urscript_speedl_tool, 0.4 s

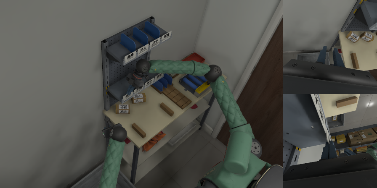R 22 1350 1141, -37 86 -34, 69 1 -72, 1. L -94 1409 904, -34 71 62, 88 0 48, 22. Base. Camera 1656, 6 76 64, 100 -8 0

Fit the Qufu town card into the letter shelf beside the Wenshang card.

speedl(in_tool([0.011, 0.001, 0.018, 0.00, 0.00, 0.00]), a=5) # right
rq_move(255) # right
speedl(in_tool([0.000, -0.001, 0.000, 0.00, 0.00, 0.00]), a=5) # left
rq_move(203) # left
set_base([0.000, 0.000, 0.000])
